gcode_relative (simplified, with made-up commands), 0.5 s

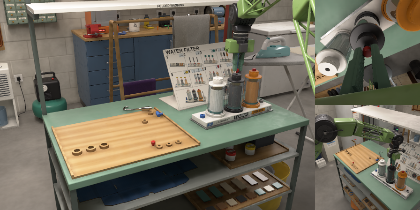R 954 -164 208, 0 0 -100, -8 -100 0, 15. Base. Camera -224 540 592, 89 -26 -38, -28 -96 0

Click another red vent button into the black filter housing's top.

G91 G1 X0.5 Y0.9 Z-10.7 A0.0 B0.0 C0.0 S0.0
